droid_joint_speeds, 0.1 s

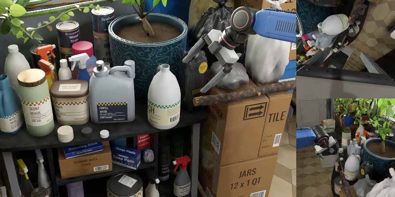R joints -27 -14 113 23 53 91, 705 242 357, 29 49 -82, -89 -17 -42, 128. Camera -459 764 1112, 79 -23 -56, -28 -96 0

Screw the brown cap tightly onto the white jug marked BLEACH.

[-0.48, 0.34, -0.08, -1.37, -0.70, 0.26, 0.00]
